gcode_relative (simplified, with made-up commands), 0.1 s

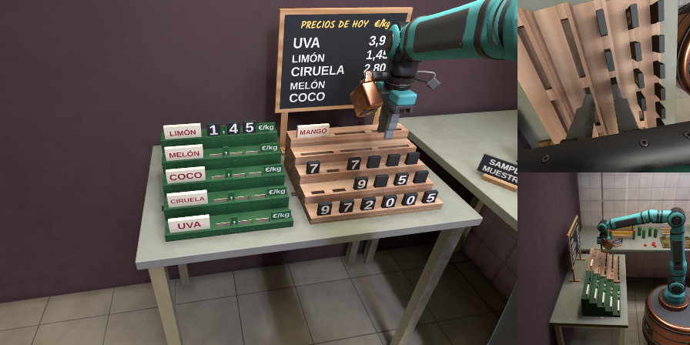R 674 147 125, -1 0 -100, -91 -43 1, 26. Camera -169 280 526, 80 20 -57, 25 -97 2

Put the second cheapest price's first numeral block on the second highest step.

G91 G1 X4.9 Y-22.1 Z-7.8
